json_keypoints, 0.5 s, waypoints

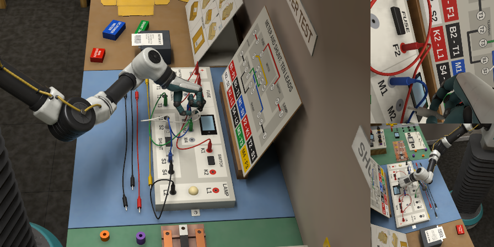R 331 -683 79, -45 -39 -80, 62 -78 4, 0, tips 17 35 106, 20 57 108, 7 45 63, -10 43 56, -22 42 51. Base. Camera -770 -922 1131, 70 17 -69, 27 -96 3
{"arm": {"points": [384.9, -635.7, 175.1, 325.1, -674.9, 78.2, 337.8, -690.8, 79.0], "thumb": [17.1, 35.5, 105.8], "index": [19.8, 56.5, 107.9], "middle": [6.6, 45.4, 62.9], "ring": [-10.3, 42.9, 56.1], "little": [-22.0, 42.3, 50.8]}, "base": [0.0, 0.0, 0.000]}

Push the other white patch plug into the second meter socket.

{"arm": {"points": [378.5, -641.4, 156.1, 318.6, -680.7, 59.2, 331.3, -696.6, 59.9], "thumb": [18.3, 43.5, 101.8], "index": [20.5, 48.4, 103.6], "middle": [6.6, 45.4, 62.8], "ring": [-10.6, 42.4, 56.7], "little": [-21.7, 42.3, 50.7]}, "base": [-0.1, 0.0, 0.000]}
